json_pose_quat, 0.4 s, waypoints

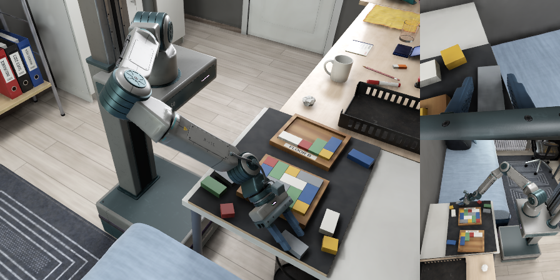R 695 -246 46, 79 -16 -60, -20 -98 0, 49. Base. Camera 797 -791 852, -41 62 -67, 84 55 0
{"arm": {"position": [0.695, -0.246, 0.046], "rotation": [0.046, 0.888, -0.092, 0.447], "gripper": 0.049}, "base": [0.000, 0.000, 0.000]}

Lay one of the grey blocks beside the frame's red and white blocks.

{"arm": {"position": [0.696, -0.245, 0.046], "gripper": 0.033}}
